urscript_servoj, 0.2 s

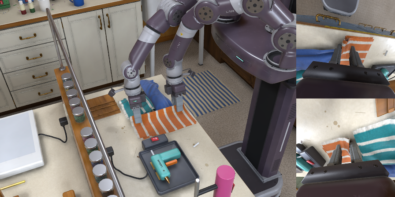R joints -11 63 42 35 20 40 -173, 539 -46 826, 0 23 -97, -20 -95 -22, 28. L joints -44 49 47 62 -18 32 61, 354 -42 826, -1 23 -97, -1 97 23, 28. Torso joints 808. Base. Camera 823 925 1780, -25 -72 -64, -93 36 -4
servoj([-0.1927, 1.0991, 0.7273, 0.6148, 0.3575, 0.6897, -3.0219]) # right
rq_move(180) # right
servoj([-0.7659, 0.8573, 0.8266, 1.0782, -0.3100, 0.5668, 1.0588]) # left
rq_move(180) # left
set_torso([0.808])
set_base([0.000, 0.000, 0.0000])

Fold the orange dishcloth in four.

servoj([-0.1940, 1.0789, 0.7379, 0.6289, 0.3476, 0.6807, -3.0057]) # right
servoj([-0.7671, 0.8459, 0.8278, 1.0864, -0.3087, 0.5691, 1.0587]) # left
set_base([0.000, 0.000, 0.0001])
